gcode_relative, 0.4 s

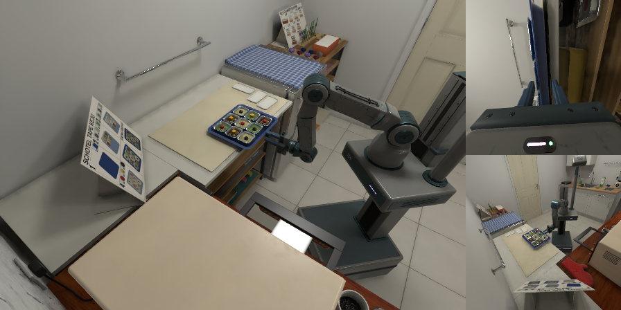R 501 -290 19, 72 -70 0, -1 -1 -100, 35. Base. Camera 888 704 872, -15 -71 -69, -98 17 3

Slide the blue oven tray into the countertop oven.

G91 G1 X18.1 Y-18.1 Z-0.1
